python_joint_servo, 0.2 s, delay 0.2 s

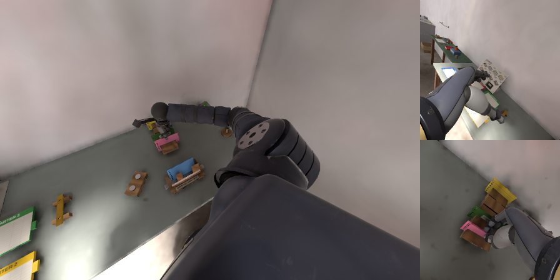R joints 36 49 -42 97 36 -82 60, 550 -336 914, -18 9 -98, 87 -46 -20, 1, tips 15 37 124, 24 53 125, 6 53 125, -10 40 66, -21 39 59. L joints 2 38 69 141 79 -92 66, 360 400 1288, 66 -62 -43, -73 -66 -17, 96, tips 15 12 123, 21 -106 124, 4 -106 125, -13 -107 122, -28 -104 102. Torso joints 785. Base. Head -57 52. Camera 91 -63 1490, 34 -52 -78, -84 -54 0
right.servo_j([0.625, 0.863, -0.736, 1.685, 0.635, -1.426, 1.051])
right.gripper.move(0.001)
right.move_thumb(0.015, 0.037, 0.124)
right.move_index(0.024, 0.053, 0.125)
right.move_middle(0.006, 0.053, 0.125)
right.move_ring(-0.010, 0.040, 0.066)
right.move_little(-0.021, 0.039, 0.059)
left.servo_j([0.031, 0.667, 1.198, 2.456, 1.381, -1.609, 1.147])
left.gripper.move(0.096)
left.move_thumb(0.015, 0.012, 0.123)
left.move_index(0.021, -0.106, 0.124)
left.move_middle(0.004, -0.106, 0.125)
left.move_ring(-0.013, -0.107, 0.122)
left.move_little(-0.028, -0.104, 0.102)
torso.move(0.785)
base.move(0.000, 0.000, 0.000)
head.move(-0.998, 0.902)

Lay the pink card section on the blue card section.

right.servo_j([0.758, 0.891, -0.712, 1.721, 0.730, -1.559, 1.013])
right.gripper.move(0.000)
right.move_thumb(0.016, 0.047, 0.121)
right.move_index(0.023, 0.048, 0.124)
right.move_middle(0.006, 0.048, 0.123)
right.move_ring(-0.010, 0.040, 0.061)
right.move_little(-0.020, 0.039, 0.055)
left.servo_j([0.032, 0.670, 1.199, 2.455, 1.382, -1.609, 1.149])
head.move(-0.996, 0.901)
